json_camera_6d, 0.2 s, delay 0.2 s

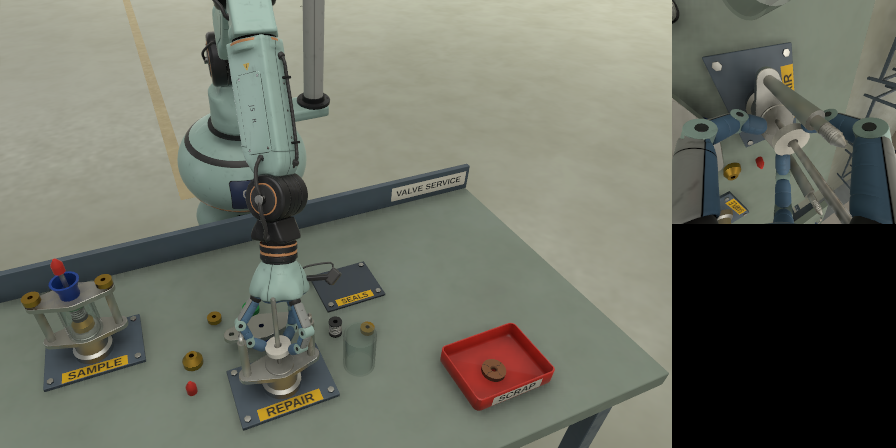R -90 203 836, 0 98 19, -28 19 -94, 44, tips 0 -29 134, 26 13 134, -27 14 135. Base. Camera 1566, 0 -79 -61
{"arm": {"position": [-0.090, 0.203, 0.836], "rotation": [0.961, 0.052, -0.272, -0.277, 0.188, -0.942], "gripper": 0.044, "thumb": [0.000, -0.029, 0.134], "index": [0.026, 0.013, 0.134], "middle": [-0.027, 0.014, 0.135]}, "base": [0.000, 0.000, 0.000]}

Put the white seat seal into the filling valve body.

{"arm": {"position": [-0.090, 0.221, 0.850], "rotation": [0.961, 0.052, -0.272, -0.277, 0.186, -0.943], "gripper": 0.043, "thumb": [0.000, -0.031, 0.135], "index": [0.026, 0.015, 0.135], "middle": [-0.026, 0.015, 0.136]}, "base": [0.000, 0.000, 0.000]}
